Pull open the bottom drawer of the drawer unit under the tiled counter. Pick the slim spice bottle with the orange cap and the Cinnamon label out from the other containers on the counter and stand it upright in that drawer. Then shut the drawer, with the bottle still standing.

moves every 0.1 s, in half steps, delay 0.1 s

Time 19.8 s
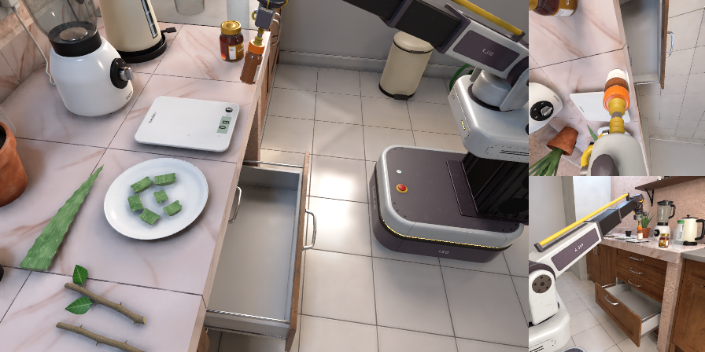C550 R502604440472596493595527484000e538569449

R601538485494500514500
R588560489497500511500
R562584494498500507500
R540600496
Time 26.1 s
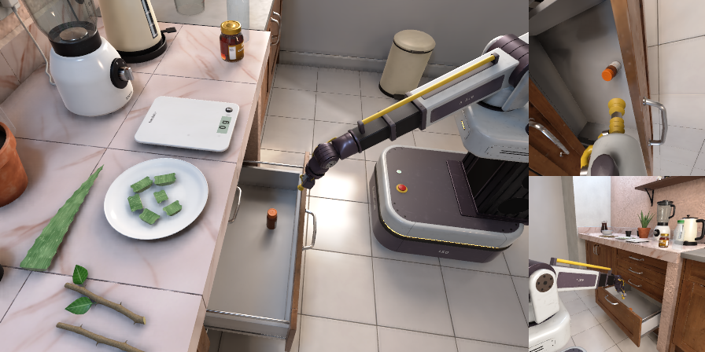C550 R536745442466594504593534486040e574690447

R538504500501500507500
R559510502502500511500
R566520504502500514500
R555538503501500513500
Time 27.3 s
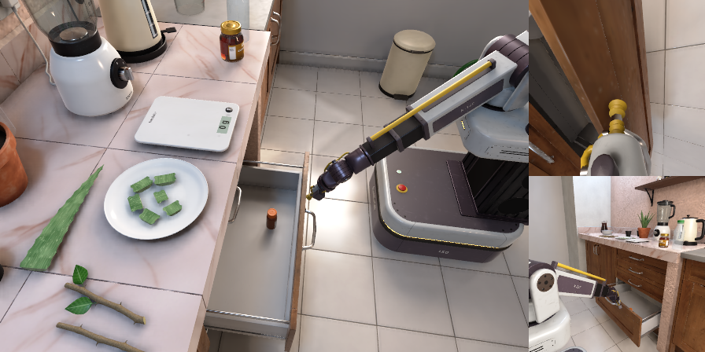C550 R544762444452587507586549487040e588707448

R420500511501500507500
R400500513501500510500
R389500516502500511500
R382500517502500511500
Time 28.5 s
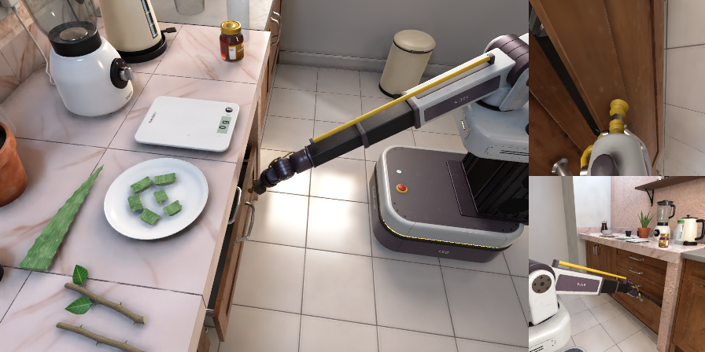C550 R486762452434575509574566489040e539715453

R464500506
R469500505
R470500503
R481500504
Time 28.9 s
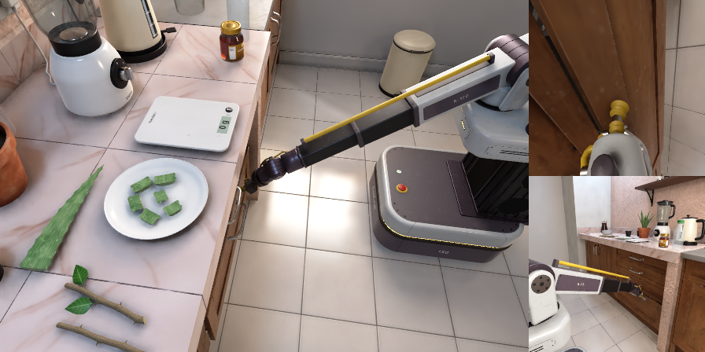C550 R478762453434574509574567489040e532716453

hold
hold
hold
hold
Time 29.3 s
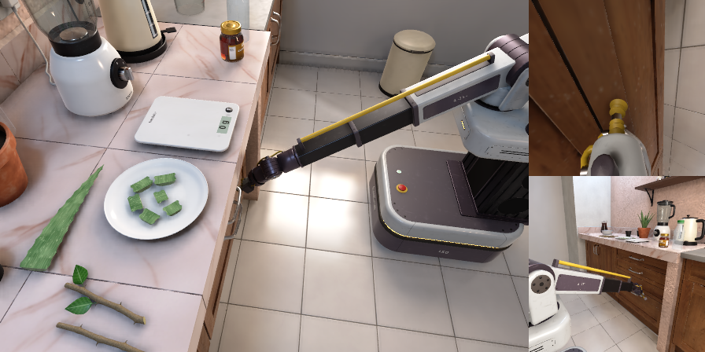C550 R477762454434575509574567489040e531716453

hold
R501498499
R511492498500500497500
R526484495499500493500
R546472493498500489500
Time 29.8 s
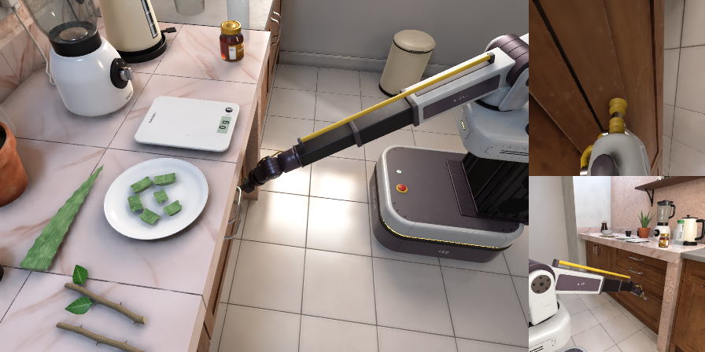C550 R478761453435575510575566489040e533714453

R563462491498500486500
R574454488498500483500
R578452487496500481500
R574454488496500481500
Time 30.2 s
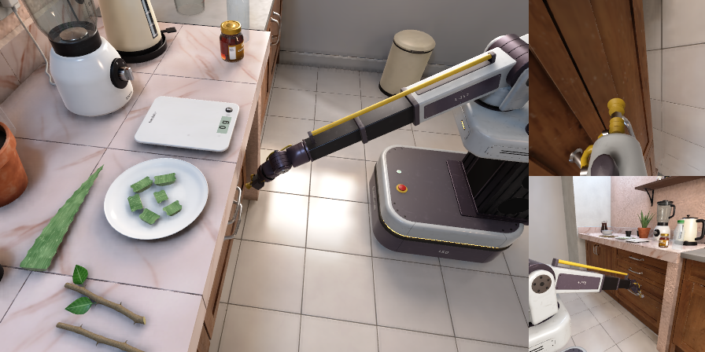C550 R491753451443582508581557488040e543702452

R568460491498500483500
R551468493498500486500
R533478494499500490500
R516490496
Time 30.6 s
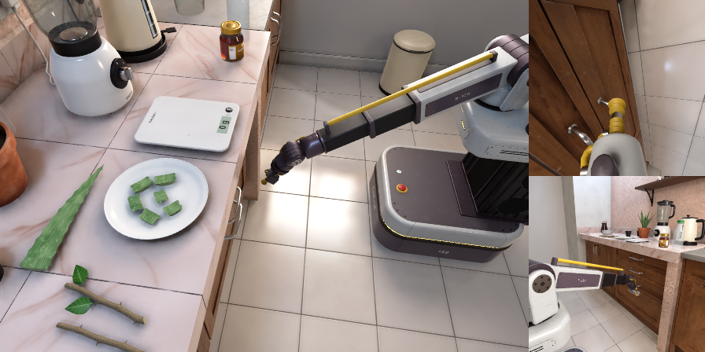C550 R504745450453588507587548487040e550694452

hold
R500500500
hold
hold
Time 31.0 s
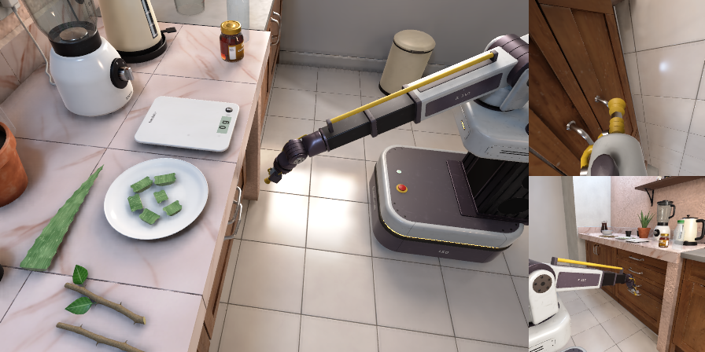C550 R505744449454588507587547487040e551693451

hold
hold
hold
hold
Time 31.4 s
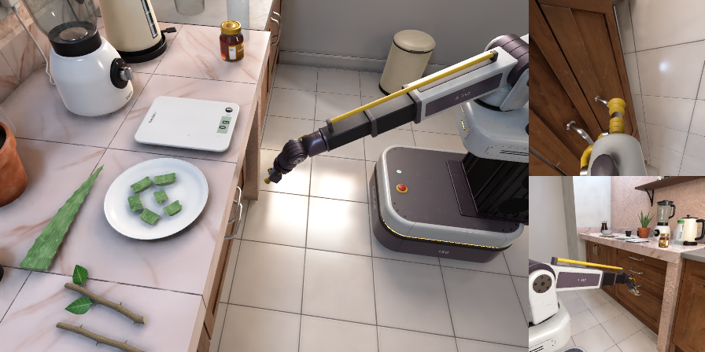C550 R505744449454588507587547487040e551693451

hold
hold
hold
hold
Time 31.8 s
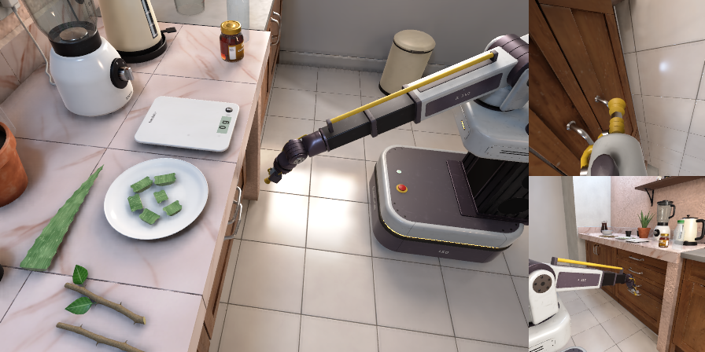C550 R505744449454588507587547487040e551693451

done
